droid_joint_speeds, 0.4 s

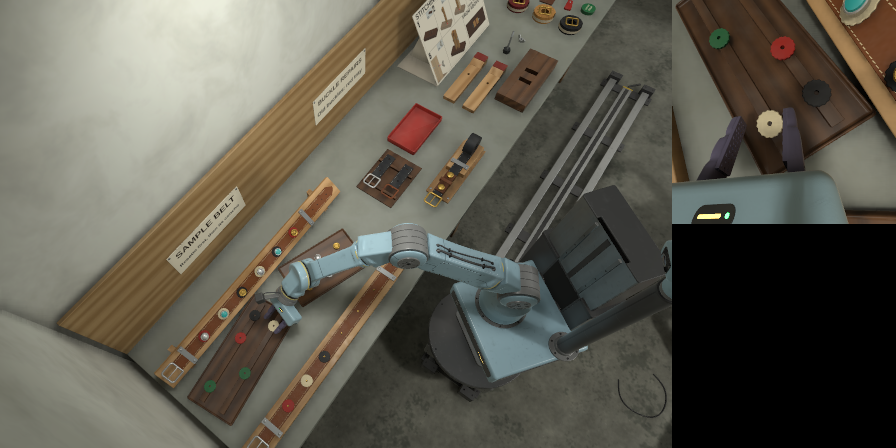R joints 23 51 9 76 57 30 78, 787 -149 47, 72 26 -64, 34 -94 0, 45. Torso joints 448. Base. Camera 639 283 1419, -9 -44 -89, -96 29 -5

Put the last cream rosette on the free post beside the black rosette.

[0.04, 0.05, 0.09, 0.05, 0.12, -0.11, -0.13, 0.38, 0.000, 0.000, 0.000, 0.000]
